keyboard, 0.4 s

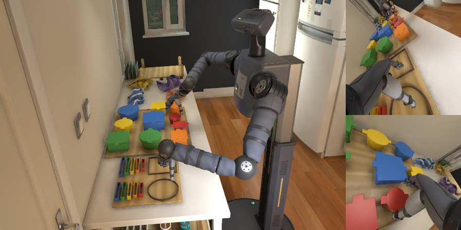R -34 789 1620, 0 100 0, -82 0 57, 89, tips 15 -5 124, 21 99 125, 4 99 125, -12 99 121, -28 99 105. L -57 835 1084, 0 100 0, 13 0 -99, 96, tips 15 12 123, 24 -105 124, 6 -106 125, -10 -40 66, -22 -39 60. Base. Camera 894, -2 45 89, 100 5 0

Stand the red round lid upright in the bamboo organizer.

R> f5 L> d5 s1
